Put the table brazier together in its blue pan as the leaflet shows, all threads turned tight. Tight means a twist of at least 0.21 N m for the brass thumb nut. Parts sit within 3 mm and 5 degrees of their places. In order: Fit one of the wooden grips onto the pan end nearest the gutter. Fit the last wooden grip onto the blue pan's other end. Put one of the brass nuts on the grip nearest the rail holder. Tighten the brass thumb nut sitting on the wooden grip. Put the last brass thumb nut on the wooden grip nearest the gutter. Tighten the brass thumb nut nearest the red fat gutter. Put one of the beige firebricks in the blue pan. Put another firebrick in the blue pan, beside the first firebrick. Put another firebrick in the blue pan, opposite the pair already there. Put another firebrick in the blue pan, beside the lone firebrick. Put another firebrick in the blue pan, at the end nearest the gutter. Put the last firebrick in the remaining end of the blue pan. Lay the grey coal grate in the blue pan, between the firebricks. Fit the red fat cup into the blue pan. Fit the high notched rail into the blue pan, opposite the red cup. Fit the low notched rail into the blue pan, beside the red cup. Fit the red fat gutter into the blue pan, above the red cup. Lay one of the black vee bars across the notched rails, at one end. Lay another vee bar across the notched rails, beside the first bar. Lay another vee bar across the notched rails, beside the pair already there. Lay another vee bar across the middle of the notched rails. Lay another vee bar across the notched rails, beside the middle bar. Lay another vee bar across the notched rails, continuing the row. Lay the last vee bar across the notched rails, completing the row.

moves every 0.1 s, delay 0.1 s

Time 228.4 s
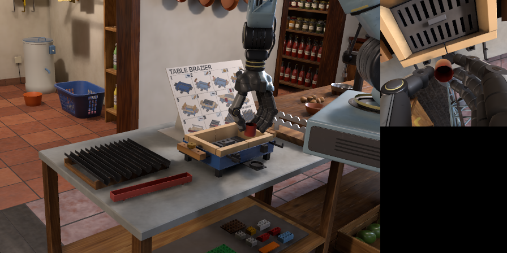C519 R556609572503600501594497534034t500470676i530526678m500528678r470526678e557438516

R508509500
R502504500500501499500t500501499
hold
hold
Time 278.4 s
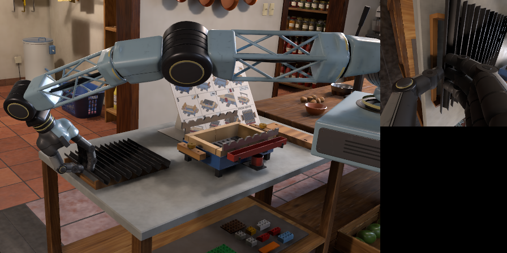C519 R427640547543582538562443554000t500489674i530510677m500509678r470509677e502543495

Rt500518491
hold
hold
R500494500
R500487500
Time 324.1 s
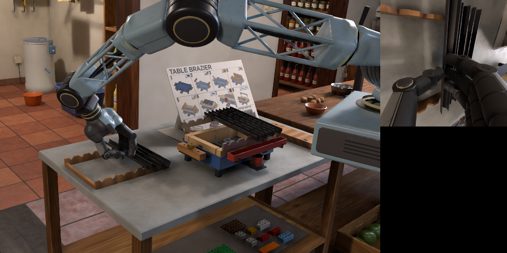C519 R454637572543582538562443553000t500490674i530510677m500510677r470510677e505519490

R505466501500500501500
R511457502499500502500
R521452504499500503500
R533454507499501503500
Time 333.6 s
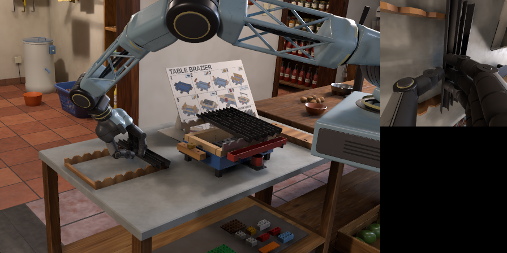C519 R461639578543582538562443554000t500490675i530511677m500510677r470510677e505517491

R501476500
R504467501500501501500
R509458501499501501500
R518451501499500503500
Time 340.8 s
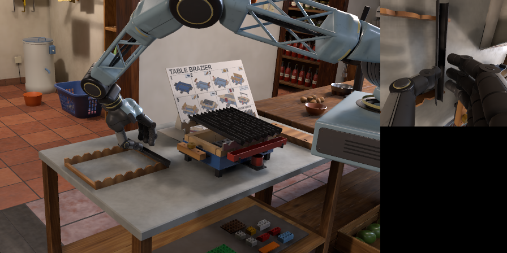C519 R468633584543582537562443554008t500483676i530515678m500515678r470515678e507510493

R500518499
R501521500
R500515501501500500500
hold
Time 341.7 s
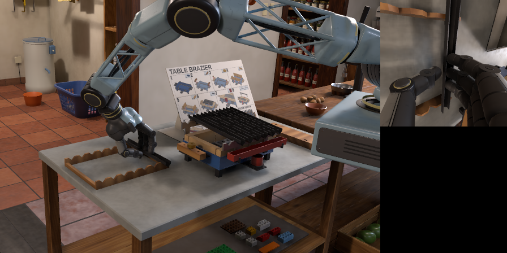C519 R468640584543582538562443553006t500485676i530514678m500514678r470514678e506515493

Rt500505500i500501500m500501500r500501500
Rt500504498i500498499m500498499r500498499
Rt500512494i500494497m500493497r500493497
Rt500518490i500488496m500487495r500487495
Rt500518490i500488496m500487495r500487495
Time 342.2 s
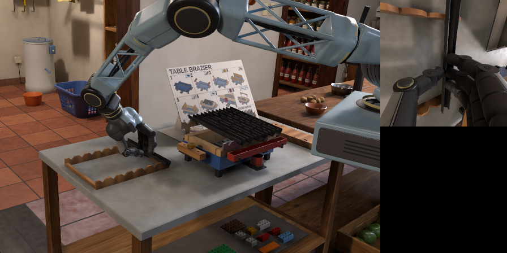C519 R468640584543582538562443553000t500490675i530513678m500513678r470513678e506515493

Rt500518491i500489496m500488495r500488495
R500499500
R500494500
R500487500
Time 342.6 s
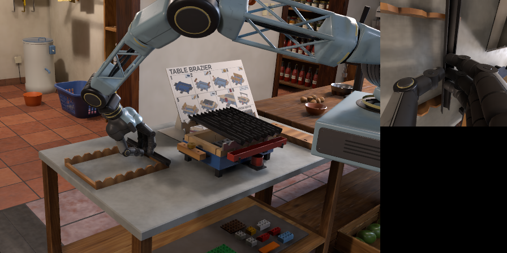C519 R468640584543582538562443553000t500491674i530511677m500511678r470511678e506515493

R500480500
R501475500
R503466499499500501500
R508457499499500502500
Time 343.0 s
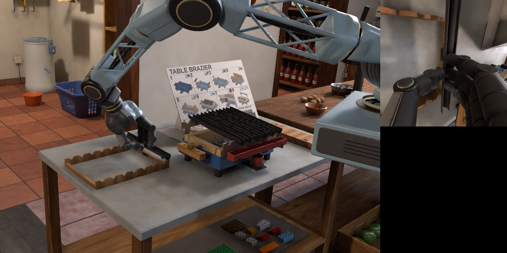C519 R468633584543582538563443553000t500491674i530511677m500511678r470511678e507510492

R516450498499500503500
R526450496499500503500
R538456494498500504500
R547466491498500504500
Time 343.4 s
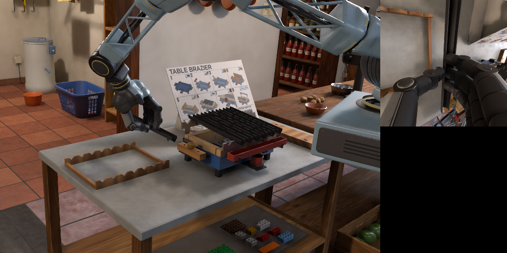C519 R474615583539584537565446554000t500491674i530511677m500511678r470511678e514492489

R555479491498500504500
R557490489498500503500
R559496489499501503500
R558499489499501502500
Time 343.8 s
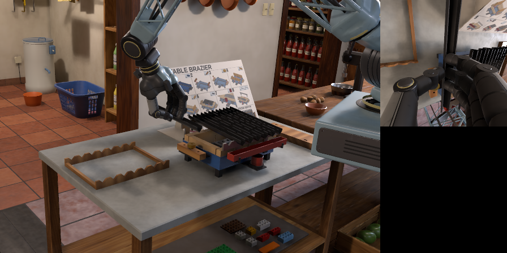C519 R495606578533588535568452556000t500491674i530511677m500511678r470511678e526472484

R554500490499500502500
R546503492499500501500
R530509495
R514513497499500500500
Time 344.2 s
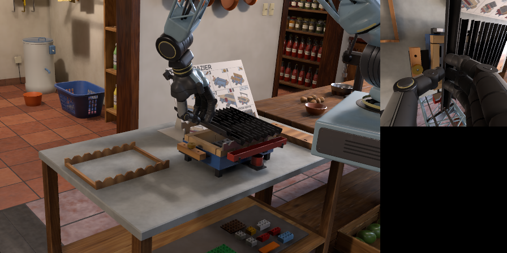C519 R516606574530589534570456556000t500491674i530511677m500511678r470511678e535461481

R503510499
hold
hold
hold
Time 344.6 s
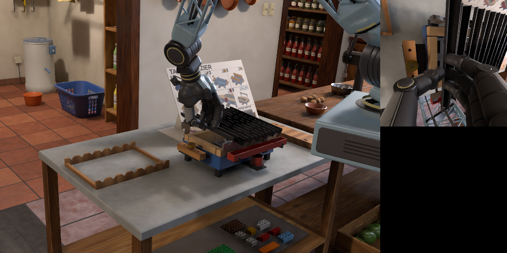C519 R520610573530590533570456557000t500491674i530511677m500511678r470511678e534461482

hold
R499505500500501501500
R499510500
R499512500t500517492i500489495m500488495
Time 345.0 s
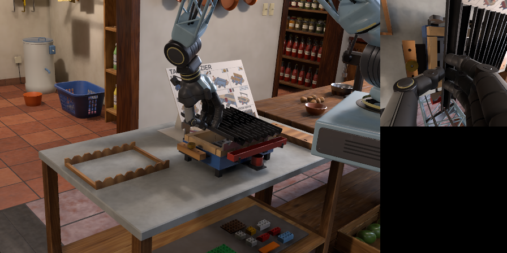C519 R520610573530590533570456557000t500491674i530511677m500511678r470511678e534462483

R499510500
R500506500
R500502500
hold
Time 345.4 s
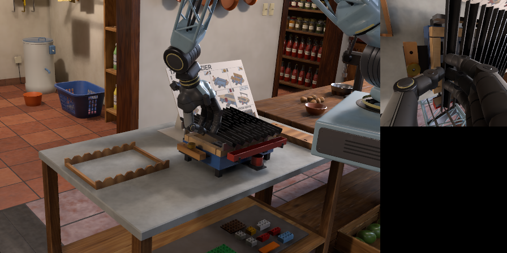C519 R519614573529590533571457556000t500491675i530510677m500510678r470510677e532464483

hold
Rt500509496i500495498m500494498r500494498
Rt500499500i500499500m500499500r500499500
Ri500501500m500501500r500501500
Rt500499500
Rt500499500i500501500m500501500r500502500
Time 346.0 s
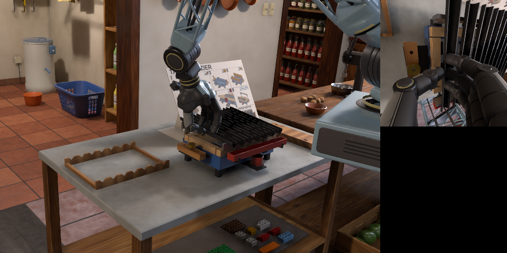C519 R519614573529590533571457556000t500489675i530511677m500511678r470511678e532464483

Rt500499500i500502500m500502500
Rt500497500i500503500m500503500r500503500
Ri500503500m500504500r500504500
Ri500504500
R501501501m500504501r500504501
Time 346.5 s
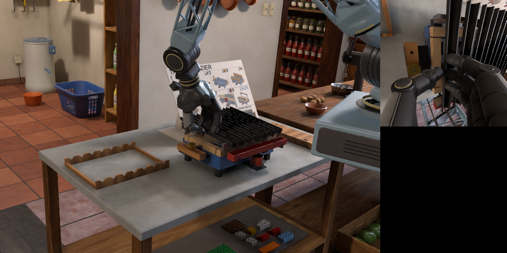C519 R519615573529590533571457556003t500487675i530513677m500513677r470513677e532464483

Rt500501500
R500501500t500501500i500503501
R499501499m500503501r500503501
hold
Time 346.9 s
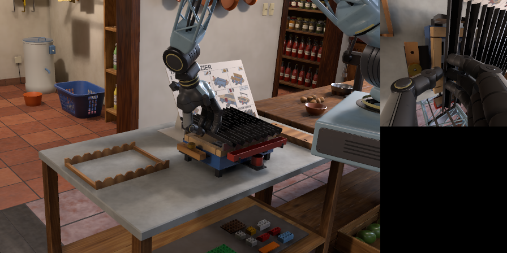C519 R519615573529590533571457556004t500487675i530515677m500515677r470515677e532464483

Ri500501501
R501500501
Ri500500501
Ri500500501m500501501r500501501
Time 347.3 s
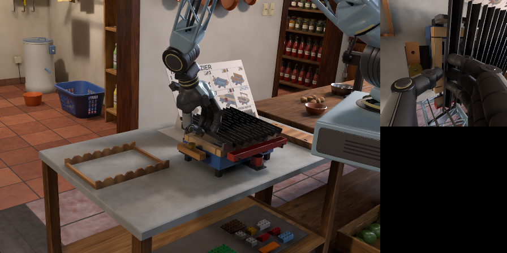C519 R519615572529590533571457556005t500487675i530516677m500516678r470516677e532464483

R500496501i500500501m500500501
R500488500r500500501
R500478499i500499500
R500470499t500498501m500498500r500498500
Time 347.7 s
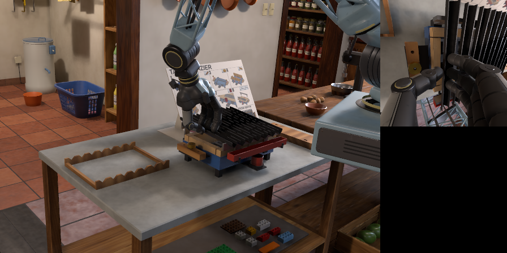C519 R519612572529590533571457556005t500487675i530516678m500516678r470516678e533463482

R502462497t500494501i500503500m500502500r500502500e525475495
R506456493t500490501i500507500m500506500r500506500e533470492
R512452488t500487501i500510500m500510500r500510500
R514451485t500487500i500512500m500512500r500511500
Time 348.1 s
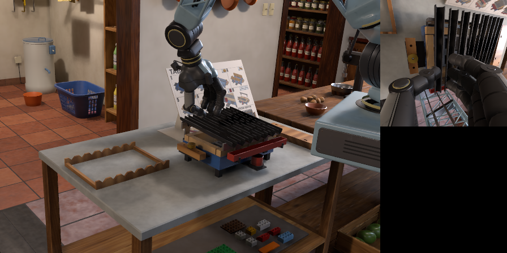C519 R520598571529590532571457556011t500483676i530518678m500517678r470517678e543453480

R513455485t500487500i500512500m500512500r500512500
R512461487t500487500i500512500m500512500r500512500
R510469490t500487500i500512500m500512500r500512500
R507477492t500489500i500509500m500510500r500510500
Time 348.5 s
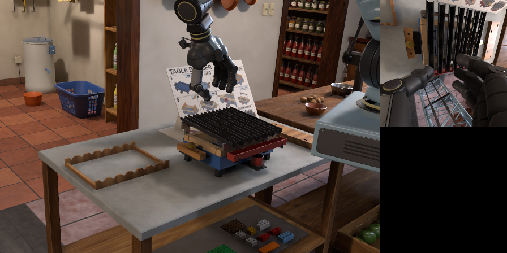C519 R525579564528590532571458556043t500466676i530533678m500533679r470533678e559441475

R504487495
hold
R500499500
hold
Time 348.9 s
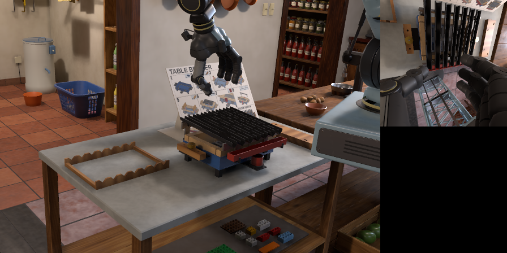C519 R527574563529590532571457556059t500458676i530540678m500540678r470540678e566438474

hold
hold
hold
hold
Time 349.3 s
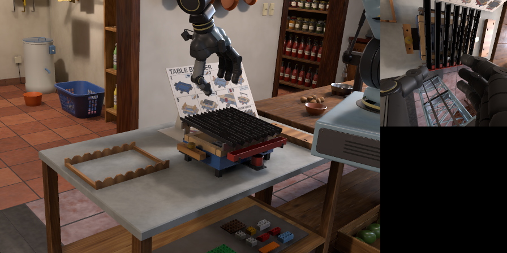C519 R527574563529590532571457556060t500458676i530540678m500541678r470541678e566438474

hold
hold
hold
hold
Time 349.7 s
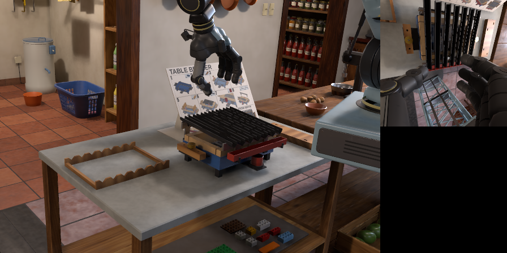C519 R527574563529590532571457556060t500458676i530540678m500541678r470541678e566438474

done
